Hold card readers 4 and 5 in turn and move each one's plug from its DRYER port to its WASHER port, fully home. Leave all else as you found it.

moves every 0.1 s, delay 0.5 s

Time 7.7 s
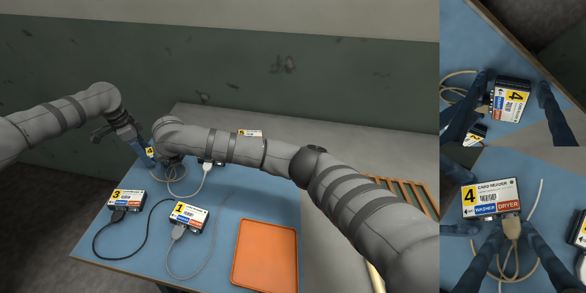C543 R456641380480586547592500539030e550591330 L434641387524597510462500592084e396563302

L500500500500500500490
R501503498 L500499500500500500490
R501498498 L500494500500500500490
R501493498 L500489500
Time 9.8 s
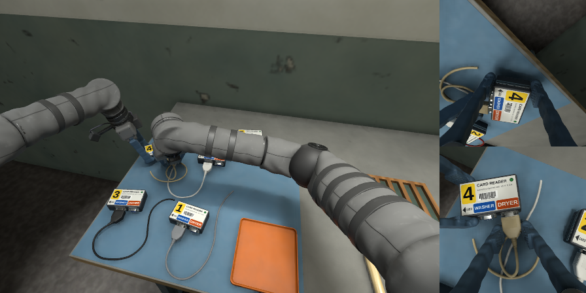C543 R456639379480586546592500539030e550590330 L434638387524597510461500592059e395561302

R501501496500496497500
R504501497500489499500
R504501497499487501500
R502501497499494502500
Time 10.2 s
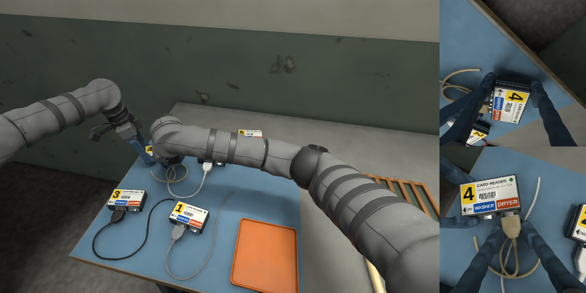C543 R456639378482586548594501534030e550591330 L434639387524597509464501593059e396561302

R499501496498504502500
R497501495499511501500
R497500495499513499500
R499501496500506498500
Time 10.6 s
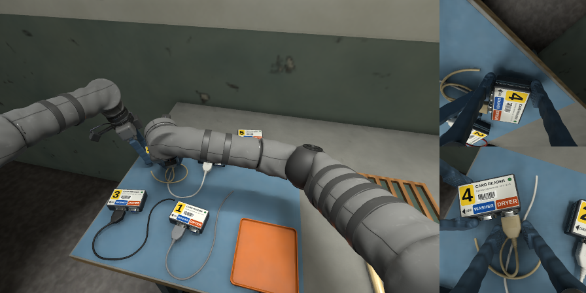C543 R457639378484586549594498533030e548590330 L434639387524597509464501593059e396561302

R501501497500497497500
R502501496500494499500
hold
R502500495499498501500
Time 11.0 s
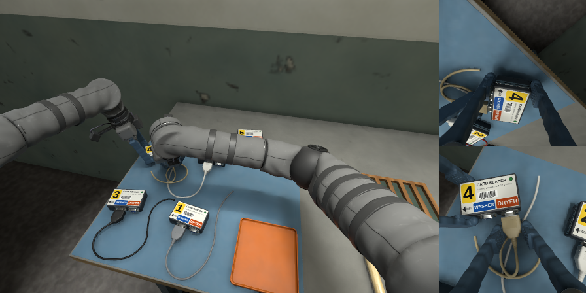C543 R457640378482586548594501533030e550591330 L434639387524597509464501593059e396561302

R502500497
hold
hold
R500500499
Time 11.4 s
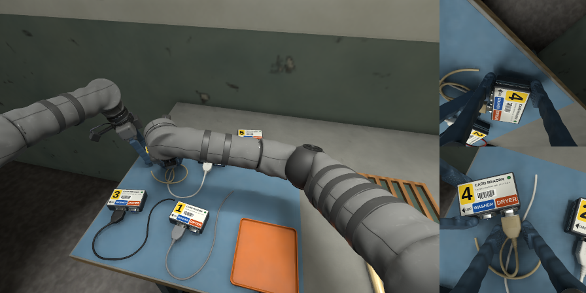C543 R457640377485586549595498531030e548590330 L434639387524597509463500593059e396561302

hold
hold
R495499496501499500500
R490499492501497501500
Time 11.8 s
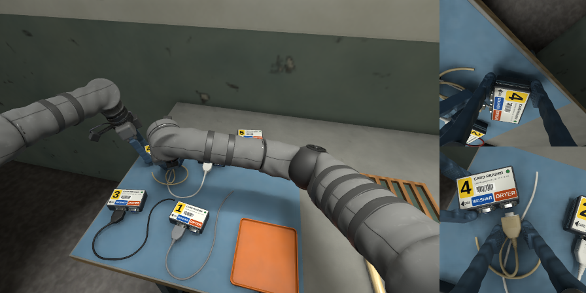C543 R457640376484586548594499533030e550591330 L434638387524597510461500592059e395561302

R481498490
R476499491501498500500
R478499496
R484499500
hold
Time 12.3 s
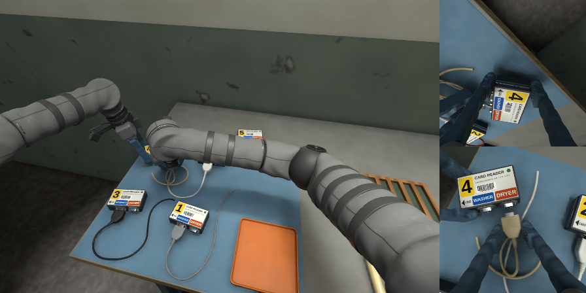C543 R456640375483586548594499533030e550591330 L434638387524597510461500592059e395561302

hold
R499500501
hold
hold
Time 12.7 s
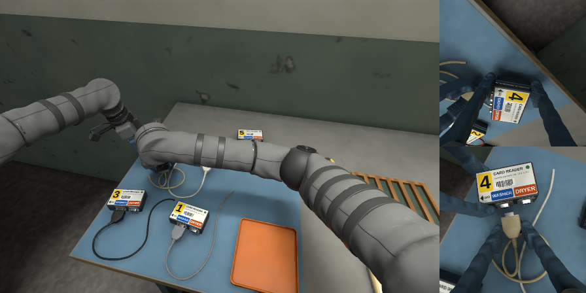C543 R450639373482585549594499535030e544591329 L434638387524597510461500592059e396561302

hold
R500500501
R500500502500499501500
R499500503
hold
R499499503
R499499503
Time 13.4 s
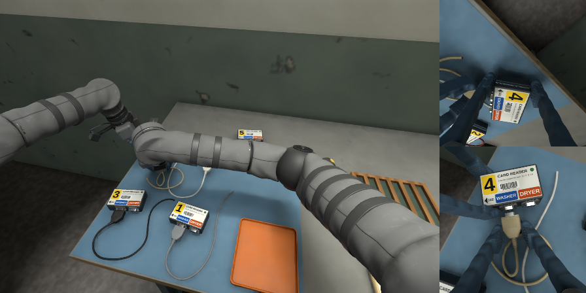C543 R448639373482585549593499536030e542590329 L434638387524597510462500592059e395561302

R498499505
R498499507501499500500
R496498509501499502500
R495497511501498503500
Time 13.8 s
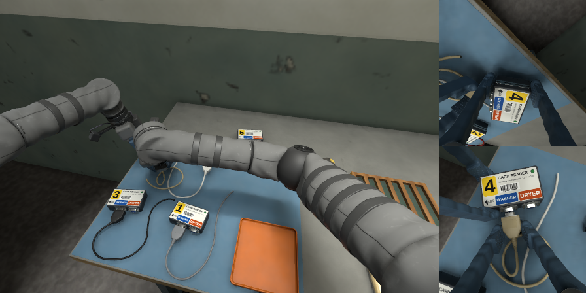C543 R448639374481585549593500536030e543590329 L434638387524597510461500592059e395561302

R494497513502498504500
R493497514502498503500
R494497512503498501500
R495498510503499499500
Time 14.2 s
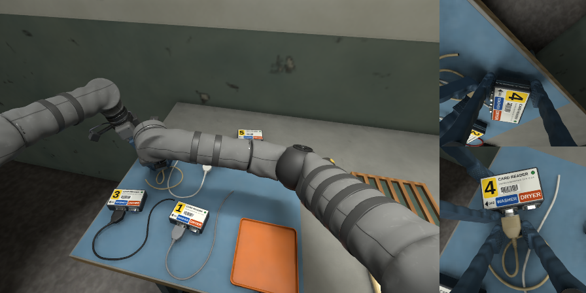C543 R448639375481585549593500537030e542590329 L434638388524597510461500592059e395561302

R497498508504499497500
R498498506503500497500
R501499503501501497500
R503500499500502499500
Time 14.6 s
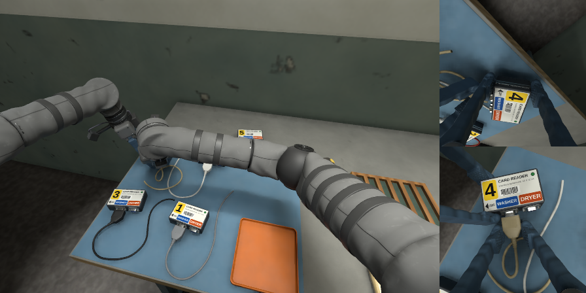C543 R446639377477584548592503539030e543590329 L432638389522597512459499591059e395561302

R504501496499503500500
R504502494498503500500
R503502493498503500500
R502502494498502500500
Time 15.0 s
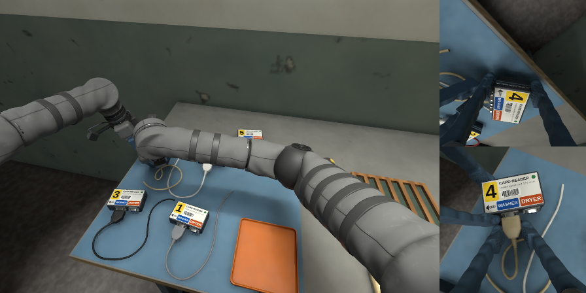C543 R446639378479584550592500540030e541589329 L432638389522597512459499591059e395561302

hold
hold
R500501497
hold
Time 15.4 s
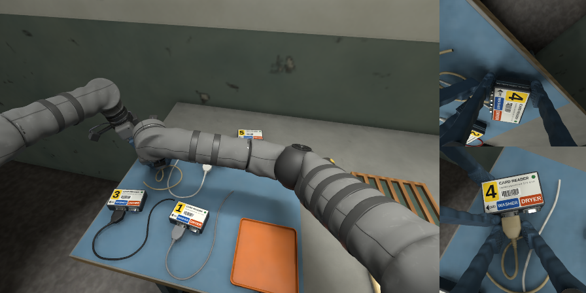C543 R447639377481585550593499537030e541590329 L433638388523597510461500592059e395561302

hold
R499501499
R499501501 L499499502
R500504502498499499500 L499504502
R501506502497499498500 L499508501501499499516
R501506501 L499508501
L499505500
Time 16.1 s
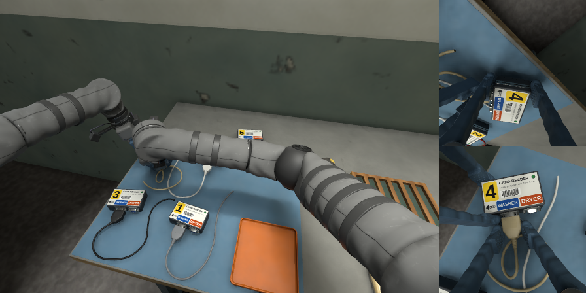C543 R448639375482585549593500536030e541590329 L434639387523597509462500593059e396561302

R501501500499500499500
hold
hold
L501499498
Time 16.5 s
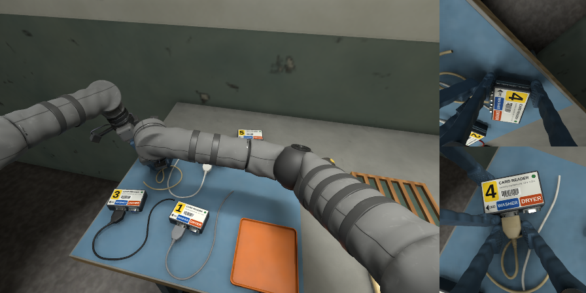C543 R448640376482587547593499537030e541590329 L434640387524597510462500592059e396562302

L499489497e498490500
R500500502501501500500 L495477496
R498500506501505500500 L490463494
R496501510500509500500 L481456492499500500500
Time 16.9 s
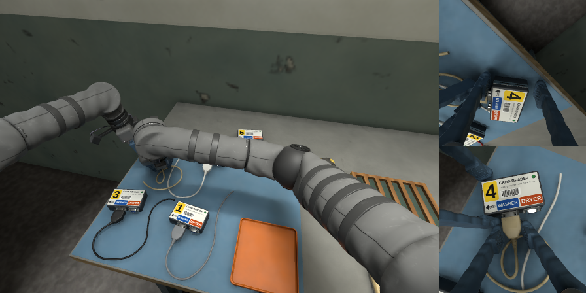C543 R448641376483587546593499537030e541590329 L433641388524597511461500592074e396563302

R493500517500514500500 L470459487
R492501521500517500500 L460466483
R491501524500520500500 L452477479
R490501523501520500500 L448485477
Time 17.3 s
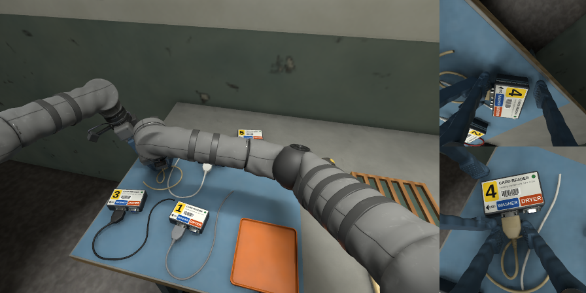C543 R448641376483587546593499537030e540589329 L433638387524597511461499592075e394560301

R492501521501518500500 L447489476
R494501517501514500513 L447491476
R497501511501509500500 L454492479
R498501505 L464492484
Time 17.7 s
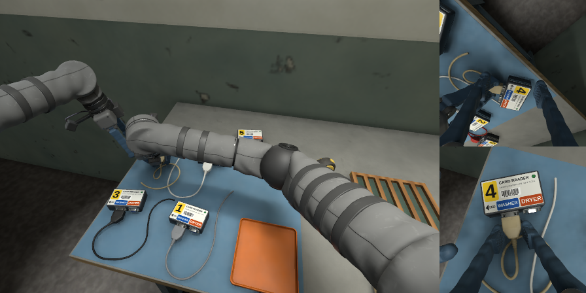C543 R445641381491588547598499522030e533588328 L423624383524597510461500592075e387553297

L478495490
hold
L496499498
hold
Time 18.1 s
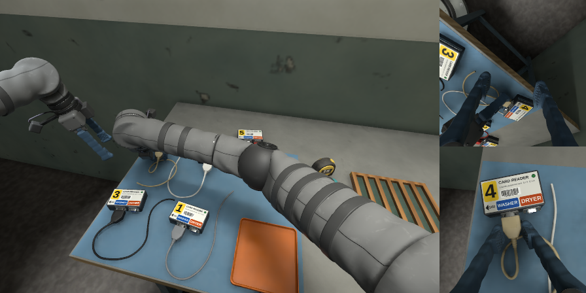C543 R443642388500587548600498503030e521584325 L406620375524597510461500592075e376551288

hold
hold
hold
hold
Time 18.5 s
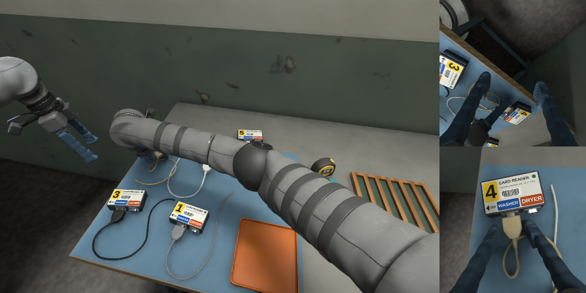C543 R443641389502587549600498500043e518583324 L398619372524597510461500592075e371551283

R501491495 L508500501503508501509
R501480489 L517500502506517501500
R504467482499500501500 L528500503510528502500
R510460479498501500509 L536500504512535502500e503506503
R524463483496501500500 L540501505514540503500e504507504
R538470489496501500500 L542500505515542503500
R551480496495501500500 L542501505516542504500
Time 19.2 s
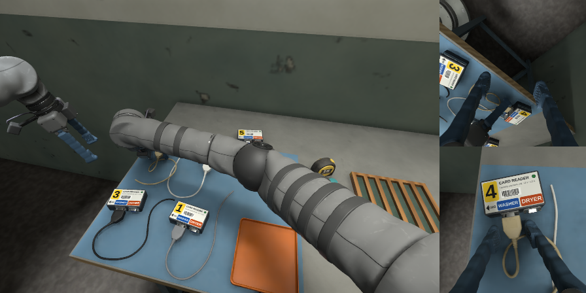C543 R443641388502587549600498500043e519583324 L399618372524597510463500593075e371551283

R556487500496502500500 L543501505516542504500
R559493504496502500500 L543501505517542505500
R559496506 L543500504517542505500
R560499507496501500500 L542500504517541506500
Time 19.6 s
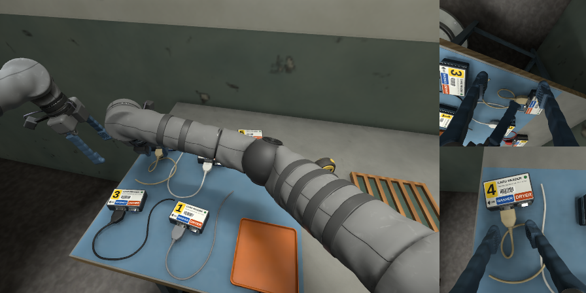C543 R446630382501588548600499500043e524582327 L409619373526596513498487599084e371553284

R560500507 L543500505517541506500
R560501508497501500500 L543500505517541507500
R559501508497501499500 L542500505518541507500
R559501509497501500500 L542500504518541507500
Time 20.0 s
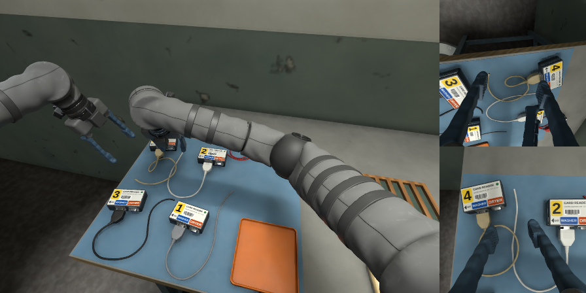C543 R462624382501590545600500498052e541583331 L423619375528594517544471585084e373556286

R559501509497501500500 L542501505518540508500
R559502509497501500500 L543501505519540509500
R558502509497501500500e544502489 L543501505519540509500
R558501509e543502487 L542500504519540509500
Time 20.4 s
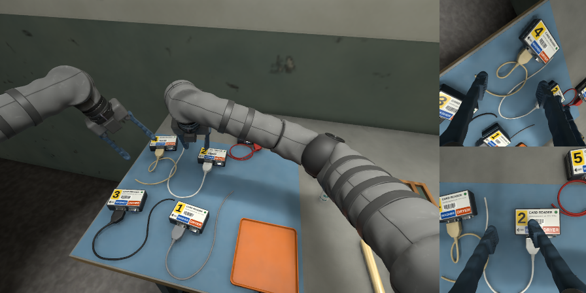C543 R482624384501591542600500497052e559585332 L436619376531593522579463549084e377561289

R559501508498501500500e542501486 L542500504519539510500
R559500508497502500500e541498485 L542500504520539511500
R557499507 L542500505520538511500
R550499506498501500500 L535500504517533509500
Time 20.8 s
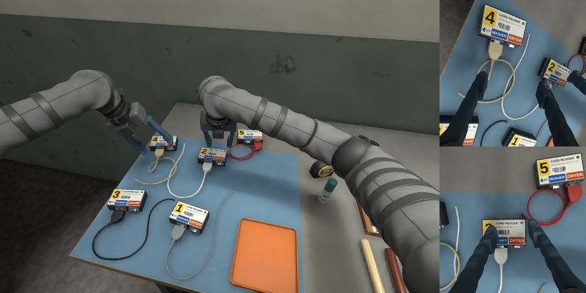C543 R498624387501592539600500497052e575585331 L448619377533591525593464507084e382565292

R540498504498501500500 L528500503514526507500
R524498503 L517500502509516505500
hold
R504500500
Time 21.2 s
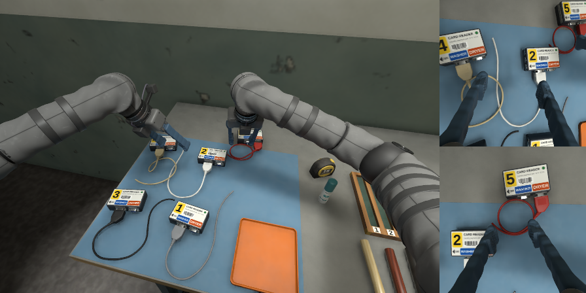C543 R520625390501593537600500495052e589585326 L464619379535589530587481454084e388569296

hold
R501500500
hold
R501507503
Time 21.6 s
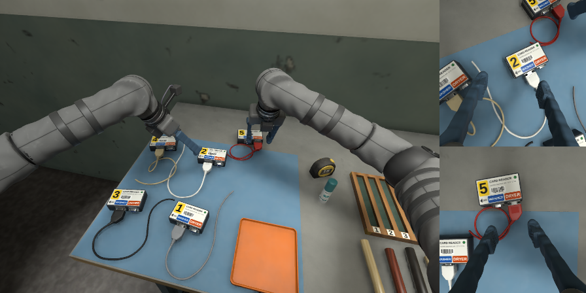C543 R534624392501594535600501494052e599584322 L474619380537587533568498427084e393572298

R501520507 L500500500
R501532510
R501538513
R501536513
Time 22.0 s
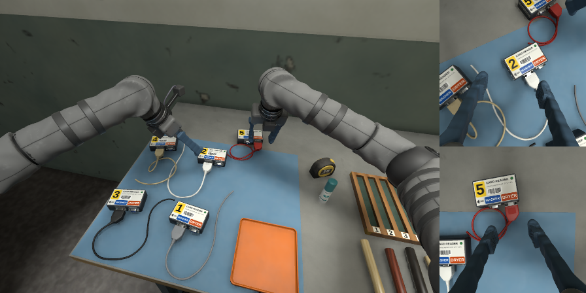C543 R535624392502594534600501494052e599584322 L475619380537587533566500425084e393572299

R501532511
R501525509
R500518506
R500511504
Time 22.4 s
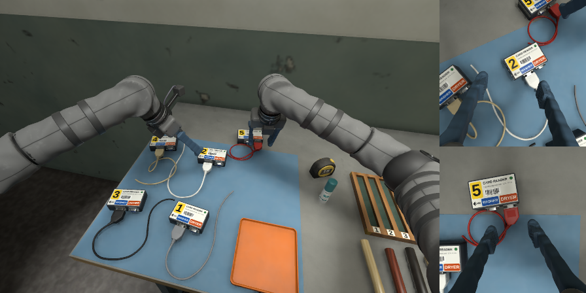C543 R535631394502594534600500494052e598586321 L475619380537587533566500425084e393572299

hold
hold
hold
R500500500500499500460
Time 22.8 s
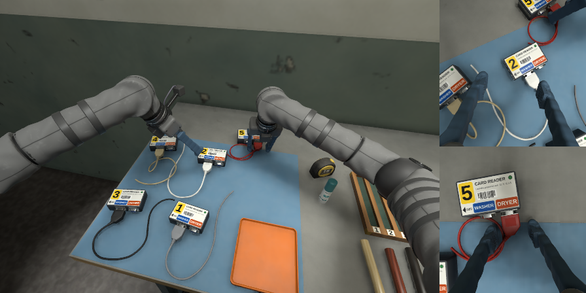C543 R536641397502594534600500494052e596591320 L475619380537587533566500425084e393572299

R500500500500499500460
R500500500500500500460
R500500500500500500460
R500500500500500500470
hold
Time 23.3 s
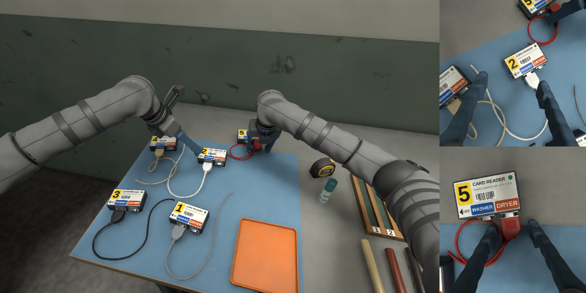C543 R535643398502594534600500494052e596592320 L475619380537587533566500425084e393572299

hold
hold
hold
hold
